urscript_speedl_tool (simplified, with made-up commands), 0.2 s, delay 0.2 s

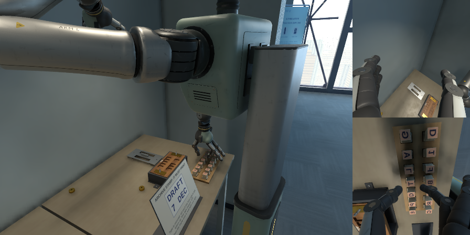R 132 575 899, 1 100 0, 89 -1 -46, 37, tips 0 -28 145, 23 103 129, 0 27 146, -23 103 129. L -273 -34 818, -14 43 89, 99 1 15, 126, tips 0 76 145, 23 -74 147, 0 -74 147, -23 -74 147. Base. Camera 1423, -1 37 93, 100 3 0

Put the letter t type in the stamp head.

right: speedl(in_tool([0.000, 0.000, 0.000, 0.00, 0.00, 0.00]), a=5)
right: rq_move(179)
right: set_thumb([0.000, 0.000, 0.000])
right: set_index([0.000, 0.000, 0.000])
right: set_middle([0.000, 0.000, 0.000])
right: set_ring([0.000, 0.000, 0.000])
left: speedl(in_tool([0.000, 0.000, 0.000, 0.00, 0.00, 0.00]), a=5)
left: rq_move(0)
left: set_thumb([0.000, 0.000, 0.000])
left: set_index([0.000, 0.000, 0.000])
left: set_middle([0.000, 0.000, 0.000])
left: set_ring([0.000, 0.000, 0.000])
set_base([0.000, 0.000, 0.00])
